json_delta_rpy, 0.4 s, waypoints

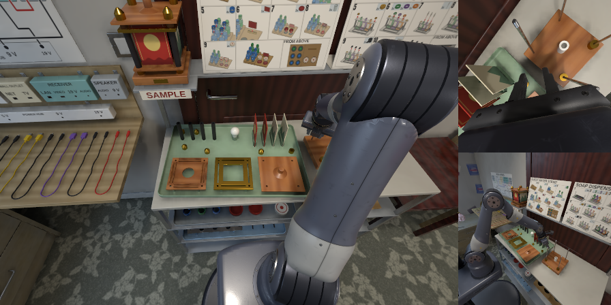R 537 -216 133, 38 -24 -90, -54 -84 0, 34. Base. Camera 16 149 692, 62 -3 -78, -6 -100 0

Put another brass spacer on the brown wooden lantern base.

{"arm": {"position": {"x": 14.1, "y": 53.1, "z": -58.1}, "rotation": {"roll": 2.0, "pitch": 3.4, "yaw": 26.8}}}
